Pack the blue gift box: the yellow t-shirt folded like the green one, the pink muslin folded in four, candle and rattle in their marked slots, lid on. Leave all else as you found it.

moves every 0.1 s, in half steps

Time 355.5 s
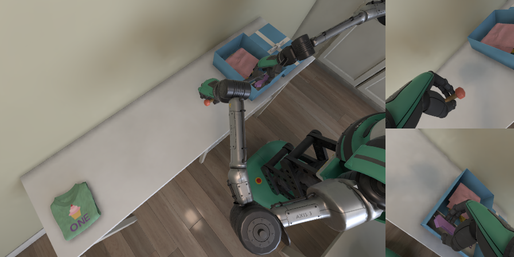C570 R578662368518597482433526570030t515525624i524570625m506571625r490543556l478542551e666591390 L519646335505600492549491413007t515463624i523442625m506441625r490457556l478458551e535611235

Rt500494500i500506500m500505500r500499501l500499501
Rt500493500r500499502
Rr500498506l501498505
Rr500499504l501499504
R503492503i500501500m500501500r500499507l501499506 L503500503
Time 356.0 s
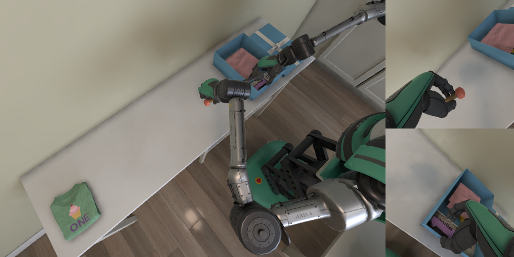C570 R578662368518597482433526570043t515518624i524576625m506576625r490541560l478540555e666591390 L519646335505600492549491413007t515463624i523442625m506441625r490457556l478458551e535611235

R508480506r500499505 L510498506
R515464513r500499503l501500503 L517498512
R523452519r500500502 L525498519
R530456532l500500501 L535500526
R536472545502502501500 L549500533498498499500
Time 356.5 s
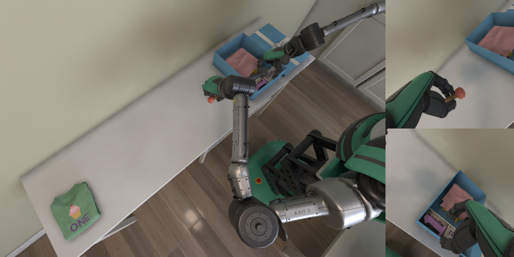C570 R583653372518597482433525570044t515518624i524576625m506576625r490540566l479539559e672589391 L524646339505600492549491414007t515463624i523442625m506441625r490457556l478458551e534612238

R537488553503502503500 L558500537495496497500
R538492557503502503500e554500512 L561500539495496497500
R538492557503502503500e553498506 L559500539495496497500
R538490557505502503500 L559500539497496497500
R538492557505502503500 L559500539497496497500
